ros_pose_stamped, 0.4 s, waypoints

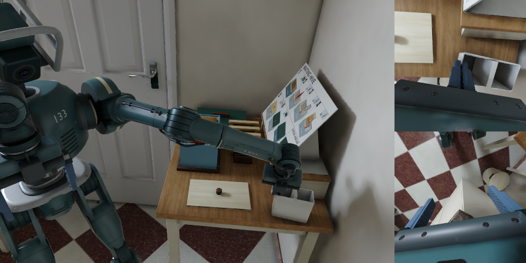R 347 -63 343, 0 0 -100, 0 100 0, 110. L 526 551 97, -19 28 -94, 84 55 0, 2. Base. Camera 844 -97 762, -62 56 -54, 66 75 1
right_pose: {position: {x: 0.3471, y: -0.0629, z: 0.3435}, orientation: {x: -0.001, y: -1.000, z: 0.000, w: 0.000}}
right_gripper: {position: 0.1100}
left_pose: {position: {x: 0.5258, y: 0.5507, z: 0.0973}, orientation: {x: -0.468, y: -0.867, z: -0.081, w: 0.153}}
left_gripper: {position: 0.0023}
base: {forward: 0.0000, left: 0.0000, turn_left: 0.000}

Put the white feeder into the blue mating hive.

right_pose: {position: {x: 0.3468, y: -0.0634, z: 0.3436}, orientation: {x: -0.001, y: -1.000, z: -0.001, w: 0.000}}
left_pose: {position: {x: 0.4925, y: 0.5193, z: 0.0979}, orientation: {x: -0.468, y: -0.867, z: -0.083, w: 0.153}}
left_gripper: {position: 0.0000}
base: {forward: -0.0001, left: 0.0001, turn_left: 0.000}
